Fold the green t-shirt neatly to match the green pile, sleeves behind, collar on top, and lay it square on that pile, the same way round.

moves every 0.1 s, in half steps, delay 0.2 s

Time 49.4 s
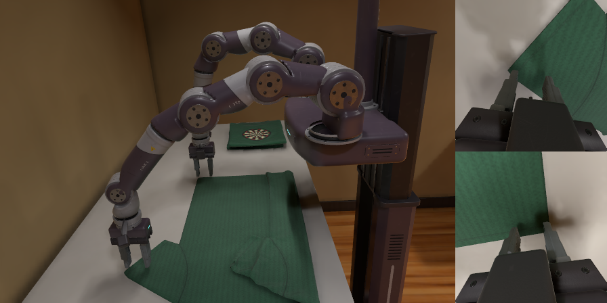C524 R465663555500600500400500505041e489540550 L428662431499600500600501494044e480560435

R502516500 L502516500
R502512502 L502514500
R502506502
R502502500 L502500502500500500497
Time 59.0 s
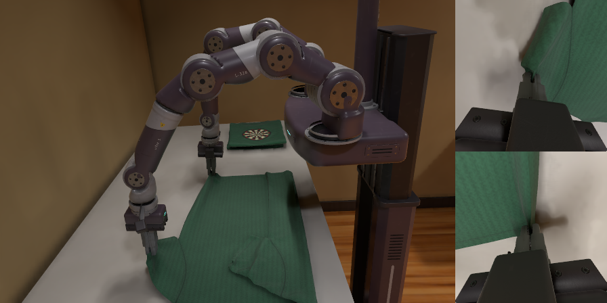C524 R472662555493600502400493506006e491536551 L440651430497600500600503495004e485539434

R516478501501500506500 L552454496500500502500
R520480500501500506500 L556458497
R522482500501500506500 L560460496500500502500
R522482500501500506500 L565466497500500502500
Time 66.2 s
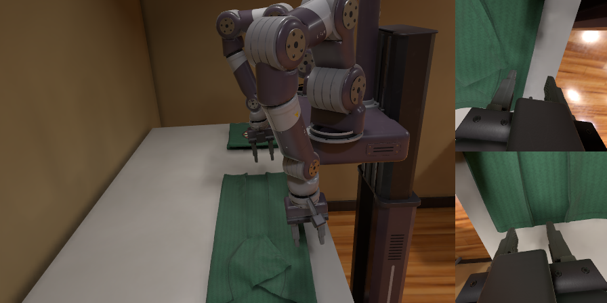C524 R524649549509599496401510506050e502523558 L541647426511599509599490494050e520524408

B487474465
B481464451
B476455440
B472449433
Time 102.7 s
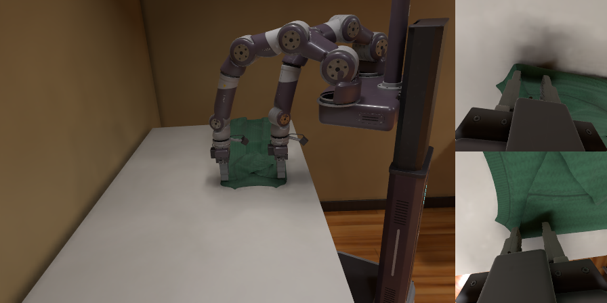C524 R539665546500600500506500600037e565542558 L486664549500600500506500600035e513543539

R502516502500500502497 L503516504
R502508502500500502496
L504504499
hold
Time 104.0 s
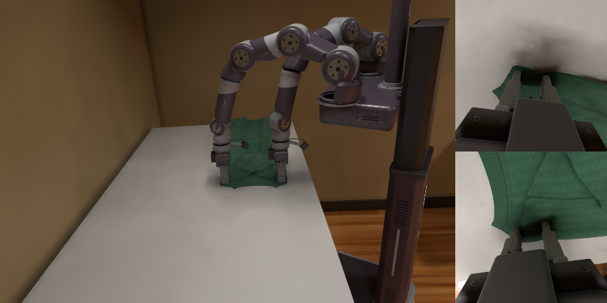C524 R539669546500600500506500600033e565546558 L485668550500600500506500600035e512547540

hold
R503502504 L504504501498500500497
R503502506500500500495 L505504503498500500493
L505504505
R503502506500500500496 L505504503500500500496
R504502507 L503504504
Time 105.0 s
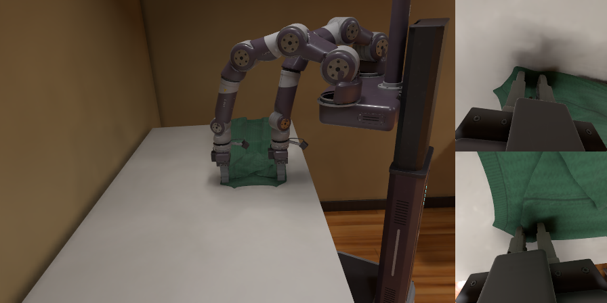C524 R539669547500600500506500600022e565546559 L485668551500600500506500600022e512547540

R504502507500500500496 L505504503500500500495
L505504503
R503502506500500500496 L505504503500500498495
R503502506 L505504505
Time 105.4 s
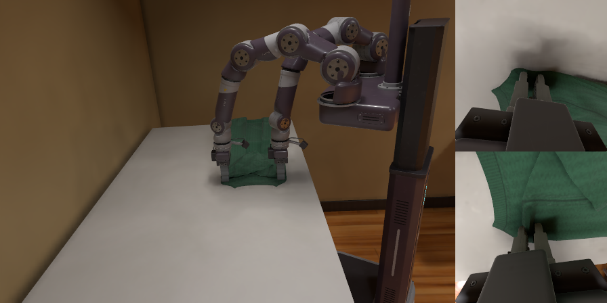C524 R539669548500600500506500600014e564546560 L485668552499600500506500600015e513547541

R504502507500500500497 L505504505500500500497
R504502507 L505504505500500500500
R503502506500500500495 L505504503500500498495
R503502506 L503504504500500498495
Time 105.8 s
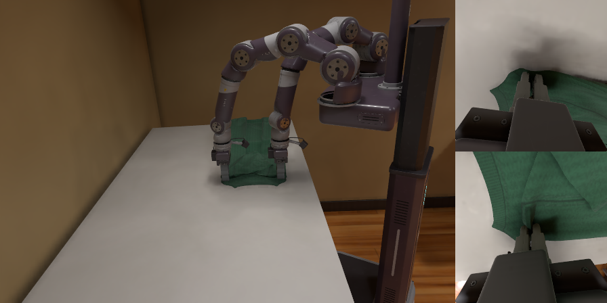C524 R540669549500600500506500600007e564546560 L486668553499600500506500600010e513547542

L503504504
hold
hold
hold
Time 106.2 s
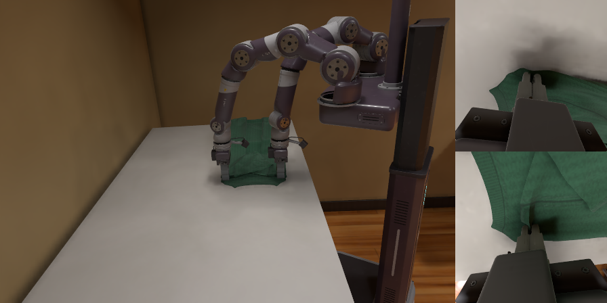C524 R540669550500600500506500600004e564546561 L486668553500600500506500600006e513548542

hold
R502490502 L504492499
R504480501 L504480499
R506482497 L505482495
R507490493 L506488491
R508494488 L509494486
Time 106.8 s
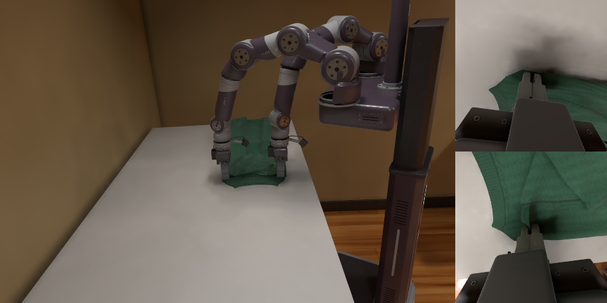C524 R540667550500600500506500600004e564544561 L486666553500600500506500600005e513546542

R509494486 L509494484
R510494488 L509496484
R510496488 L507494486
R508496488 L508494488
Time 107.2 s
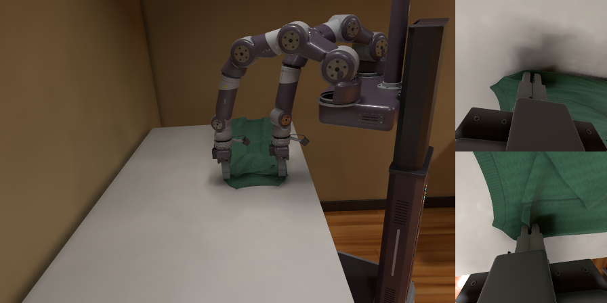C524 R541666548500600500506500600004e565543559 L487665551500600500506500600005e513544540

R506496491 L508496488
R505496495
R504498499 L504498497
hold
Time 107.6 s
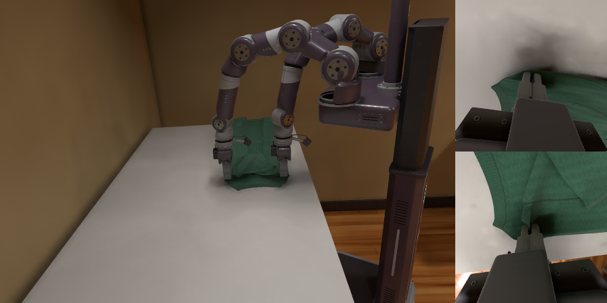C524 R542665545500600500506500600004e566542557 L488664548500600500506500600005e513542539

hold
hold
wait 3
R503486504 L503486504
R504472507 L504472507
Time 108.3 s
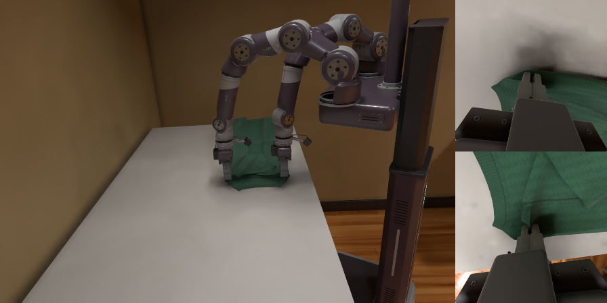C524 R542665545500600500506500600004e566542557 L488664548500600500506500600005e513542538

R504464509 L504462509
R504460511 L504458511
R503454514 L503454514
R505452515 L501450514
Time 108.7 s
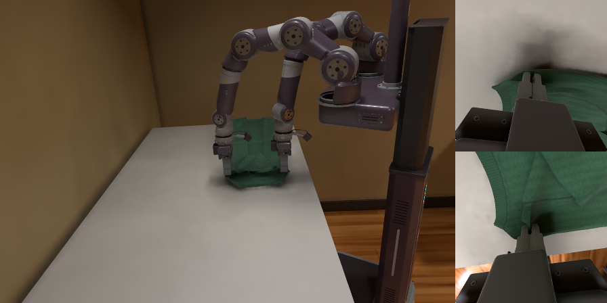C524 R542661546500600500506500600004e567538558 L488660549500600500506500600005e514538539

R505450515 L503446516
R505446517 L503444518
R504442520 L504442520
R504442522 L504440522
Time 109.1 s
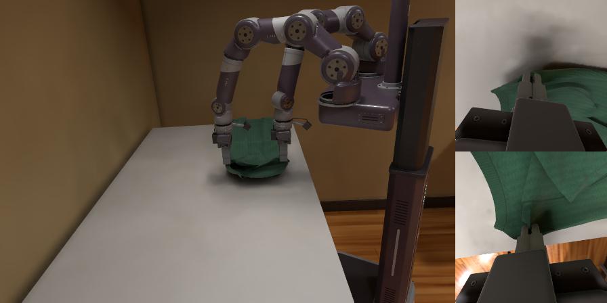C524 R542649550499600500506501600004e569528561 L489648552500600500506500600005e517530540

R505440524 L503440524
R505440526 L505440526
R507440527 L505438527
R508442529 L504438530
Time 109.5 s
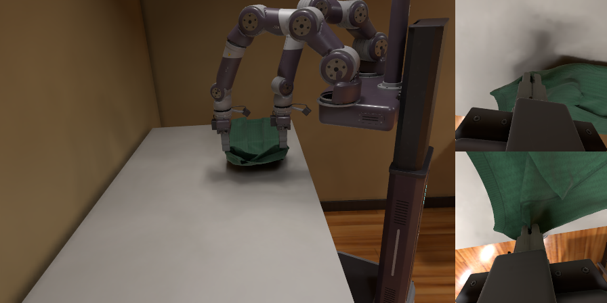C524 R543637554499600499506501600004e573518566 L489636557500600500506500600005e522521541

R506442531 L504442532
R507444533 L505444534
R505446536 L505446536
R505450536 L505448538
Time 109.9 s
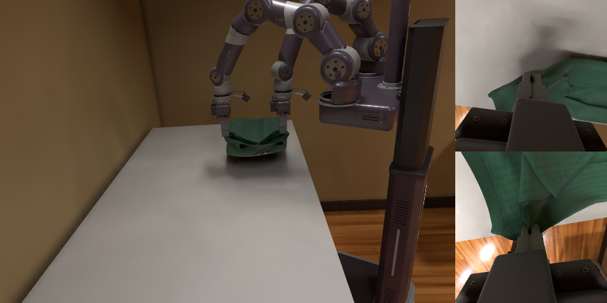C524 R544626559499600499506501600004e578508572 L489625562500600500506500600005e527513542

R507454537 L505450538
R507454537 L505452538
R507458535 L505456536
R505462536 L507462533
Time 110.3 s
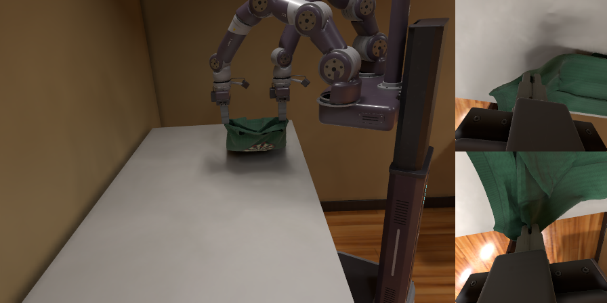C524 R544616567499600499506501600004e583500578 L490614570500600500506500600005e531508544

R505464534 L504464532
R504466530 L504466530
R505472526 L505470527
R504476522 L505476524
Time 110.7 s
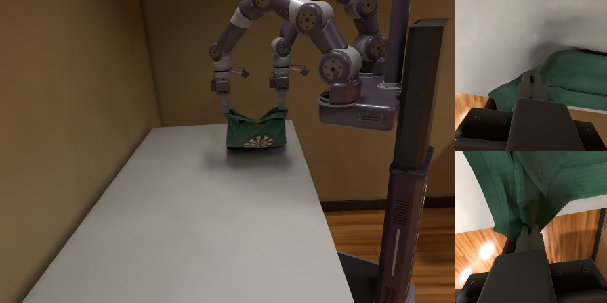C524 R545606575500600499506501600004e588494583 L490605578500600500506500600005e534505546

L502486512
R503494504 L503494504
hold
hold
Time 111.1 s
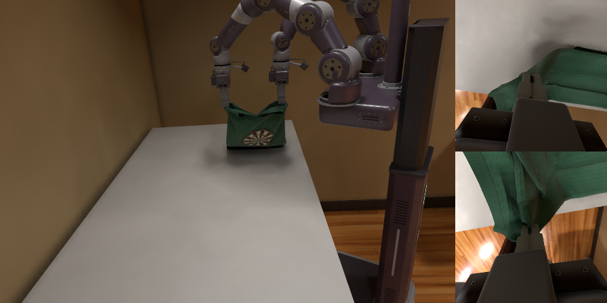C524 R545603579500600500506501600004e591492585 L491602582500600500506500600005e535504547

hold
hold
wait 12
B503495500
B508487500
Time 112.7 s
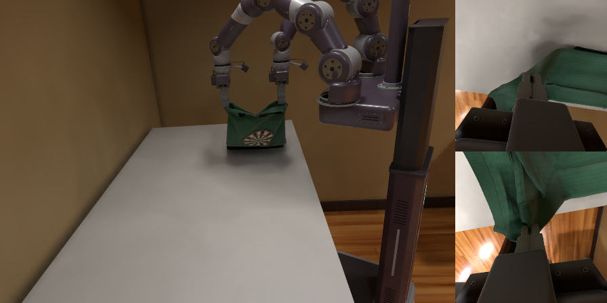C524 R545603579500600500506500600004e591492585 L491602582500600500506500600005e535504547

B514476500
B520466500
B525457500
B529451500
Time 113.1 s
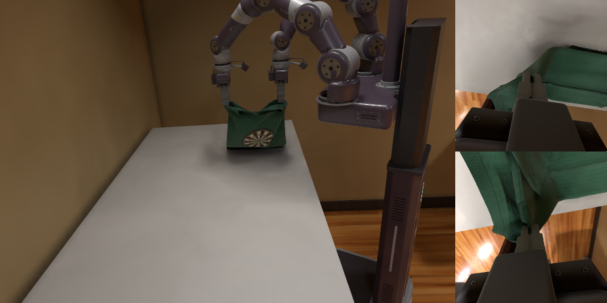C524 R545603583500600500506500600004e592492591 L491601586501600501506499600005e536505553

B532446500
B534443501
B535441501
B533443500
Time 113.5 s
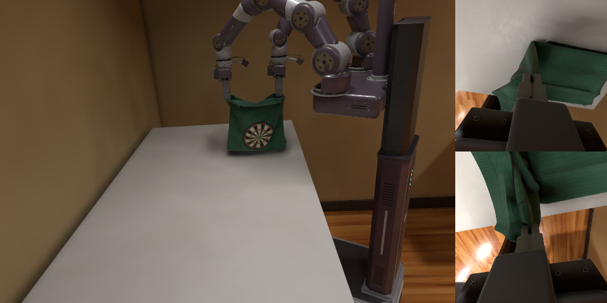C524 R547603612500600500506500600004e593492614 L492602614500600500506500600005e537505576

R504498499 B531447500
B528452500
R503498493502500500500 B525458500
L501498494 B520467500
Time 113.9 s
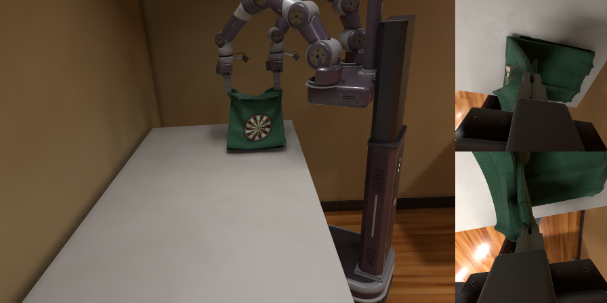C524 R548603639500600499506501600004e594492642 L494602642500600500506500600005e539504604

B514477500
B507488500
hold
hold
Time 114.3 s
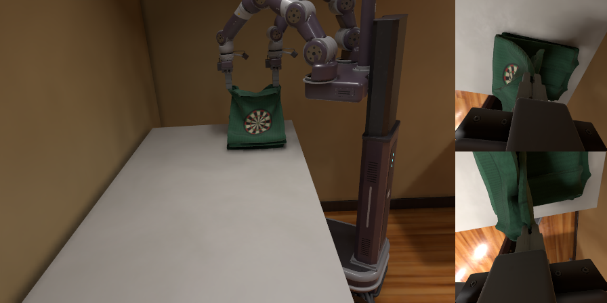C524 R549603654500600500506500600004e595492658 L495602657500600500506500600005e539504621

hold
hold
hold
hold
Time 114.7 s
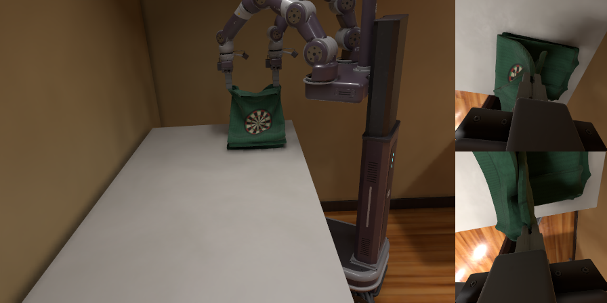C524 R549603653500600500506500600004e595492659 L495601655500600500506500600005e539504622

hold
L504496497500500502500
hold
hold
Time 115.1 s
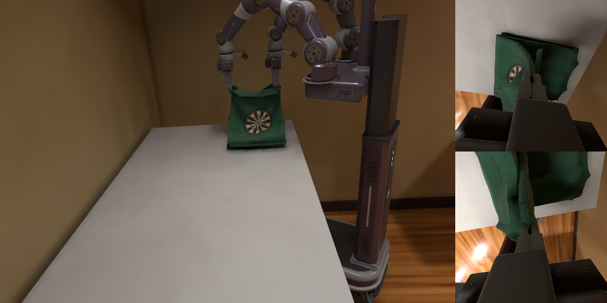C524 R549603654500600500506500600004e595492660 L494602656500600500506500600005e539504622

hold
hold
hold
hold
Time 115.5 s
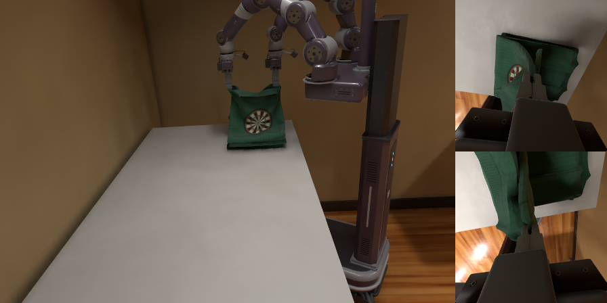C524 R549603653500600500506500600004e595492659 L494601656500600500506500600005e540504622

hold
hold
hold
hold
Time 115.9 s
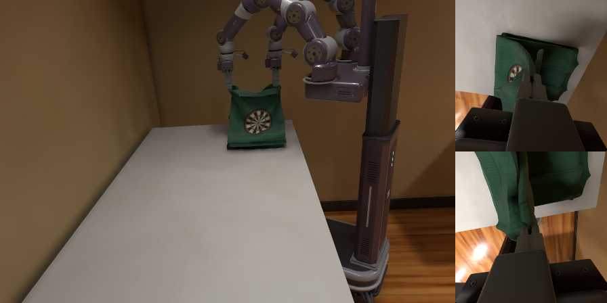C524 R549603653500600500506500600004e595492659 L495601656500600500506500600005e540504622

hold
hold
hold
hold
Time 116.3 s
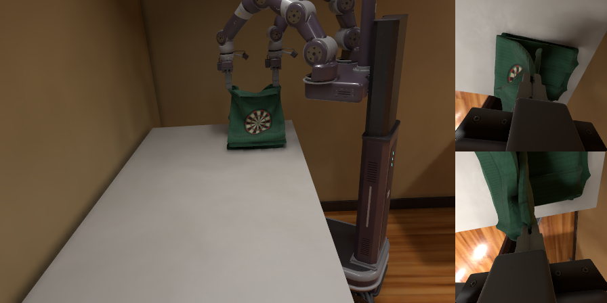C524 R549603653500600500506500600004e595492659 L494601656500600500506500600005e540504622

R503512504 L503512504
R504526507 L504526507
R504538509 L504538509
R504542509 L504542511
R504544511 L504546511
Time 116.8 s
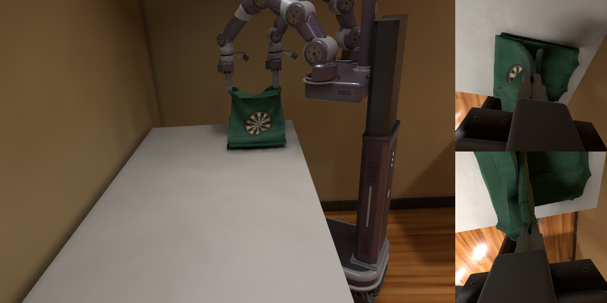C524 R549605654500600500506500600004e593493660 L495603656500600500506500600005e539506623

R504542511 L504544511
R506540509 L504538509
R505532507 L504530507
R503516506 L505516503
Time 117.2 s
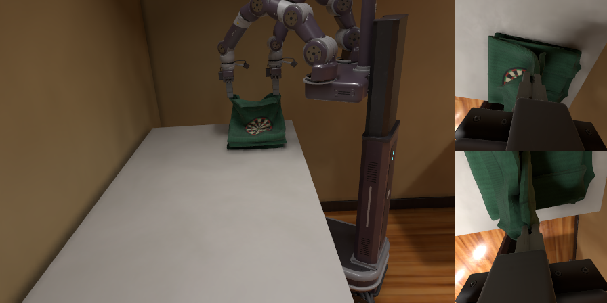C524 R549614656500600500506500600004e588498660 L495613659500600500506500600005e536512626

L504506501
hold
hold
hold
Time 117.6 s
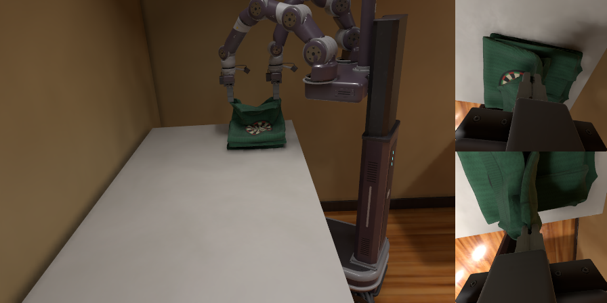C524 R550620657500600500506500600004e585501661 L495618660500600500506500600005e535514628

hold
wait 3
B504494500
B510482500
B516472500
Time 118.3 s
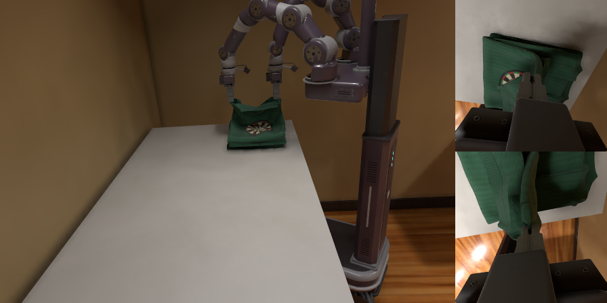C524 R550620657500600500506500600004e585501661 L495618660500600500506500600005e535514628

B517471500
R504500509 B512480500
hold
hold
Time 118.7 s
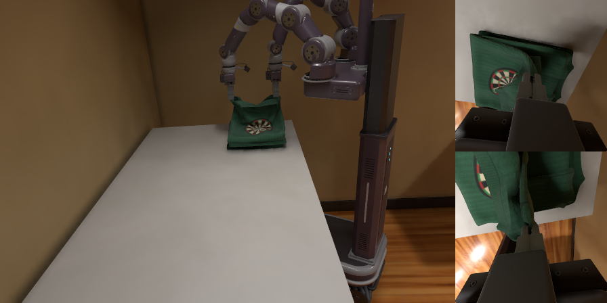C524 R551620669500600500506500600004e586501672 L496618671500600500506500600005e536515639

hold
hold
hold
hold
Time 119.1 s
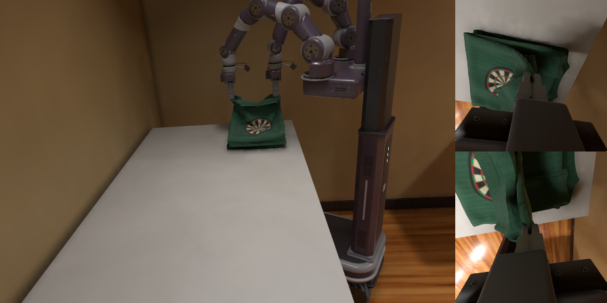C524 R551619669500600500506500600004e586501673 L496618672500600501506499600005e536514640

hold
hold
hold
hold
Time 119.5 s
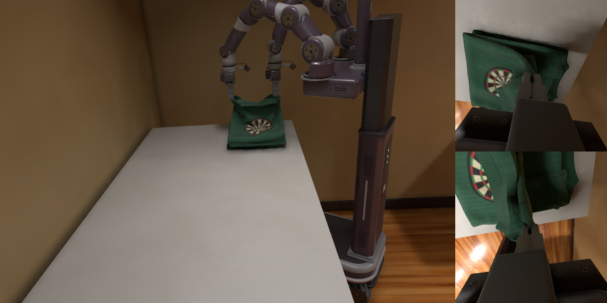C524 R551620671500600500506500600004e586501674 L496619674500600500506500600005e536515641

hold
hold
hold
hold
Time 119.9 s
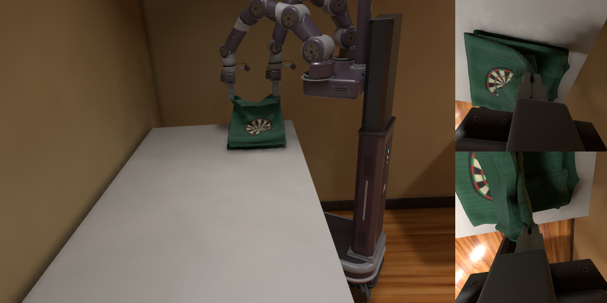C524 R551620670500600500506500600004e586501674 L496618673500600500506500600005e536514641

R503508506 L503508506
R502520512 L502520512
R502530518 L503530518
R500534520 L502534520
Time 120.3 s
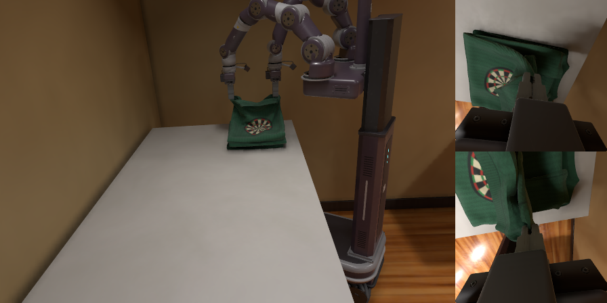C524 R551620671500600500506500600004e586501674 L496619674500600500506500600005e536515641

R502538522 L504538520
R504542522 L504542520
R504544522 L504544520
R504546520 L504546520
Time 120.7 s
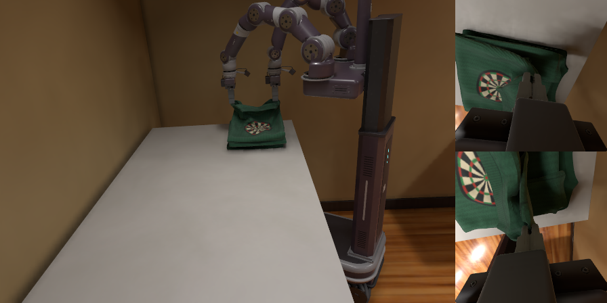C524 R551628675501600500506500600004e581506676 L496627678500600500506500600005e534521645

R503546518 L502546518
R501546516 L501546516
R501544514 L503542514
R502540512 L504538511
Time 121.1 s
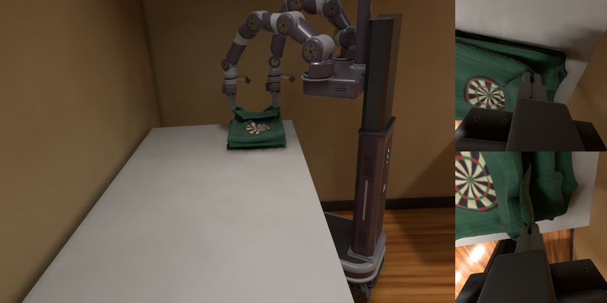C524 R551638679500600500506500600004e576514679 L496637682500600500506500600005e533530649

R502534510 L504534509
R502526508 L503528506
R503514504 L503514504
R502504500
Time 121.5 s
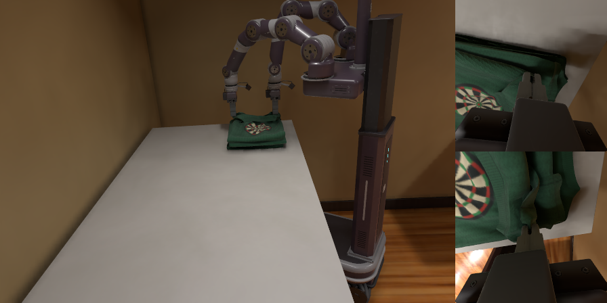C524 R551647682500600500506500600004e572522681 L497645684500600500506500600005e532538652

L502498500
hold
hold
hold
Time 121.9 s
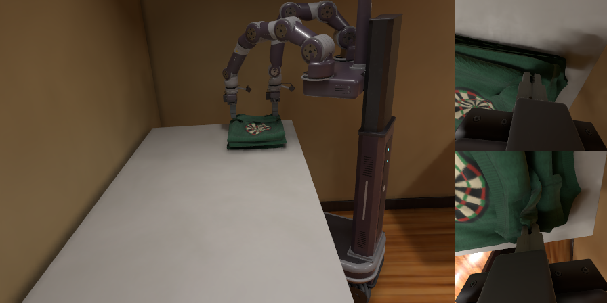C524 R551649682500600500506500600004e571523681 L497648685500600500506500600005e532540652

hold
L500498498
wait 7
R502500502500500500510 L502500502500500500510
R501502504500500500520 L503502504500500500519
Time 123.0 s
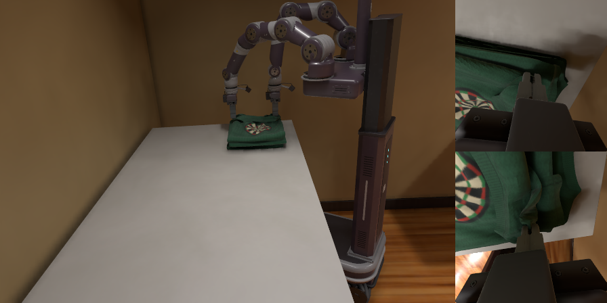C524 R551649682500600500506500600004e571523681 L496648685500600500506500600005e531540652

R501502506 L503502504
R503500504500500500506 L503500504500500500506
R503490504 L503488504
R503478504500500500506 L503478504500500500506
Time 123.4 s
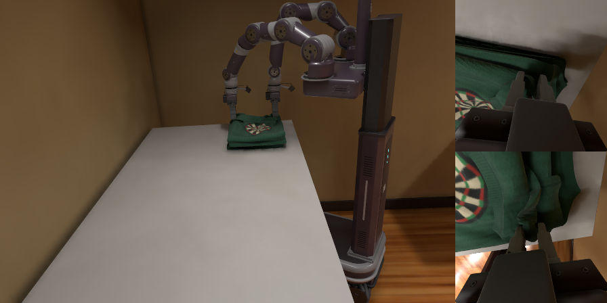C524 R551649683500600500506500600024e571524682 L496648685500600500506500600024e531541652

R503472504 L503470504
R503470504 L503470504
R501470496 L503470495
R497468486 L504468487
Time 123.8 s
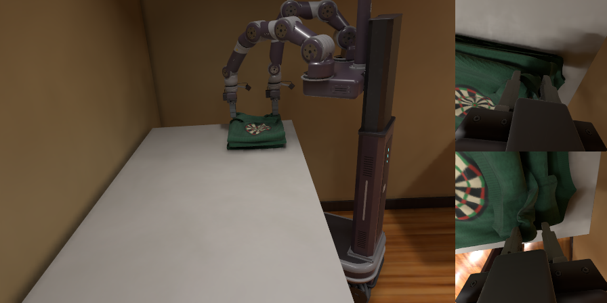C524 R551646684500600500506500600036e573521683 L497645686500600500506500600036e532538652

R496468480 L506466480
R498468478 L506466478
R498466480 L506466480
R497468482 L505468483
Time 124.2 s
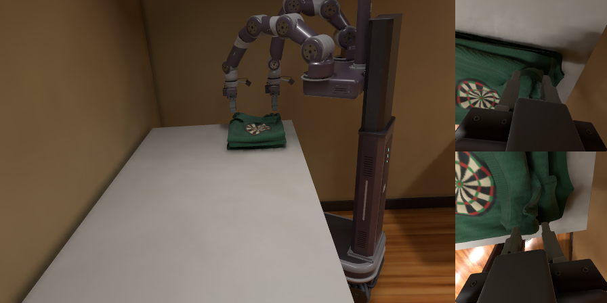C524 R551640682500600500506500600036e575516681 L497638684500600500506500600036e533532650

R498480488 L504480489
hold
hold
hold
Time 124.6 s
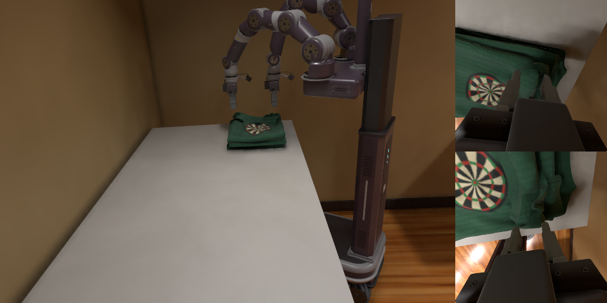C524 R550634678500600500506500600036e578511678 L498633681500600500506500600036e534526648

R503502495510500500510 L505502495510500498509
R504506487520500500519 L508504490520500498519
R501506484524500499500 L510504488524500499500
R499504484524500499510 L510504488524500499510
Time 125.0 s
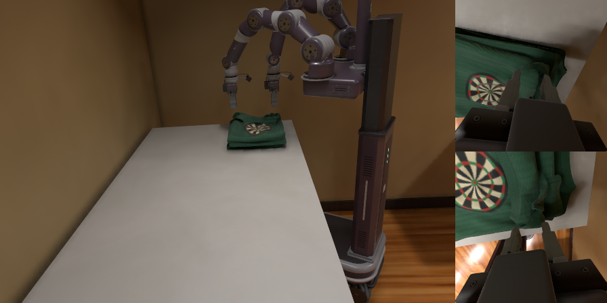C524 R550634678501600502506498600046e578511677 L498633681501600502506498600036e534526647

R499506486524500499500 L508506488524500499500
R499506486524500499510 L508506490524502497509
R499504486522502500500 L508504490524502497500
R501504485522502500510 L508502488526500499510
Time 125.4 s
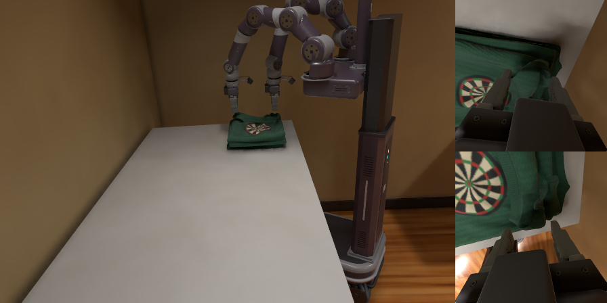C524 R550636675501598520505480598065e578515668 L499634678501598520505480598066e532523641

R501504485524500499500 L508502488526500499500
R501504485524500499509 L508502488524500499510
R501504485524500499500 L508502490524500499500
R501506485522500500500 L508504490522500500500
